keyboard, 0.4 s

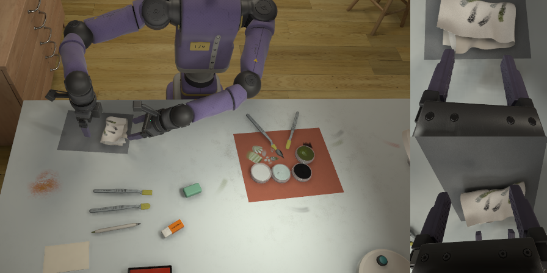R -259 895 619, 0 100 0, 9 0 100, 66. L -133 920 623, -80 59 10, 12 0 99, 52. Camera 958, 8 83 55, 100 -9 0

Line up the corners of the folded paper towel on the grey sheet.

R> d5 s2 l1 x17 L> a1 f4 w1 q1 x6
